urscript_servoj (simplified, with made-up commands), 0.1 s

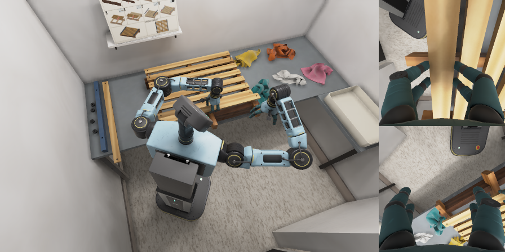R joints 143 80 -115 116 -69 111 128, 362 -350 315, 0 0 -100, 0 100 0, 112, tips 19 -66 131, 19 66 131, -19 66 131, -19 -66 131. L joints 90 5 -86 84 90 -95 -66, 433 -56 167, -2 1 -100, 81 59 0, 39, tips 18 27 130, 19 -28 131, -19 -28 131, -19 27 130. Torso joints 678. Base. Camera -299 -115 1245, 45 13 -88, 30 -95 2
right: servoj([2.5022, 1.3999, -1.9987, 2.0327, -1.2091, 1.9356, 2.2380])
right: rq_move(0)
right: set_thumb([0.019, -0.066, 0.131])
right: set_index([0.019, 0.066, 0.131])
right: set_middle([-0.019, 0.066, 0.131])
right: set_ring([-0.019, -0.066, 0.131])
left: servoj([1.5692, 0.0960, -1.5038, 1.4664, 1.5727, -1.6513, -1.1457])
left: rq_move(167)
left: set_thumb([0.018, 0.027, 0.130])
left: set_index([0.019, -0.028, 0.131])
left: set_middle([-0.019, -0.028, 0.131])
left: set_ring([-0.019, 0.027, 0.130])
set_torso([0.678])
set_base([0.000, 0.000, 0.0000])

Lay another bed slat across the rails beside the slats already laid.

right: servoj([2.5018, 1.4004, -1.9989, 2.0323, -1.2096, 1.9355, 2.2372])
left: servoj([1.5603, 0.0940, -1.5111, 1.4642, 1.5657, -1.6452, -1.1467])
left: rq_move(201)
left: set_thumb([0.018, 0.008, 0.124])
left: set_index([0.019, 0.005, 0.117])
left: set_middle([-0.019, 0.005, 0.118])
left: set_ring([-0.019, -0.003, 0.118])
set_base([0.000, 0.000, -0.0001])
